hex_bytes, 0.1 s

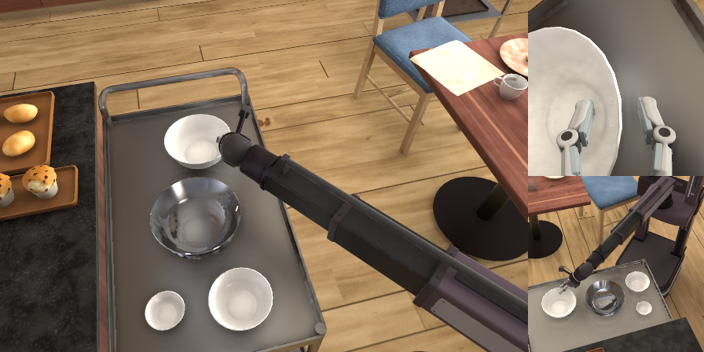R -92 840 741, -18 67 72, 94 34 -8, 36. Camera 1757, 0 80 60, 100 0 0

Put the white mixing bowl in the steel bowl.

7FE8028097FC7F0805FFF
